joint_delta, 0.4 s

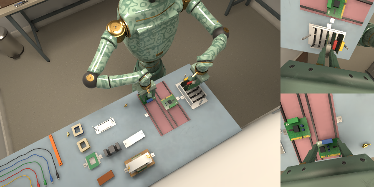R joints 80 59 -95 131 87 -93 105, 387 -232 72, 22 0 -98, -2 -100 0, 64. L joints 78 15 -67 90 124 -137 28, 482 52 165, -1 0 -100, -100 4 1, 13. Torso joints 362. Base. Camera 809 -456 1175, -39 16 -91, 50 86 -7

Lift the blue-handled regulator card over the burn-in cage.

R485486492485484501512500 L475500504499467511484487 B500500500
